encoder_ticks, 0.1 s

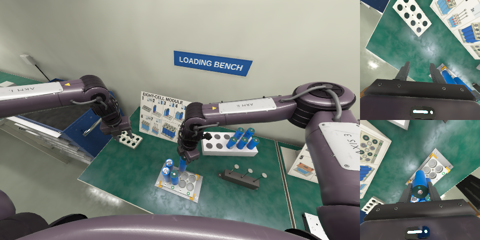R joints 95 19 -108 108 -68 2 60, 381 -7 182, -5 8 -100, -88 -48 0, 39. L joints 118 58 -128 110 -72 9 -21, 447 297 237, 0 0 -100, 34 -94 0, 52. Torso joints 882. Base. Camera 135 6 741, 66 3 -75, 5 -100 0
3124,2263,820,3276,1272,2067,2727,39,3391,2709,597,3301,1224,2149,1805,52,882,0,0,2048

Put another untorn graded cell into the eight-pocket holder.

3101,2227,819,3264,1280,2047,2750,0,3390,2708,597,3302,1224,2149,1807,52,882,0,0,2048
